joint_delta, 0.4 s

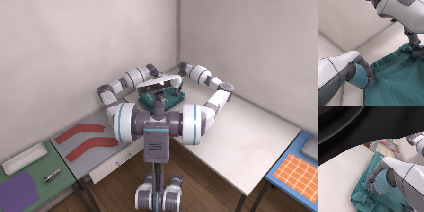R joints 109 33 -79 79 116 -93 -90, 733 -92 73, 0 -1 -100, -74 67 -1, 0, tips 21 49 154, 35 64 155, 6 61 154. L joints 106 35 -76 88 70 -58 10, 862 45 69, 0 0 -100, -74 67 0, 0, tips 21 -49 154, 29 -67 155, 6 -63 154. Torso joints 370. Base. Camera -788 -133 1292, 74 10 -66, 9 -99 -5

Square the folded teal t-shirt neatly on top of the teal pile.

R505501504483533487489501t504529488i494482492m501492496 L520483498480519460494501t503472488i500519492m501508496 B500500500
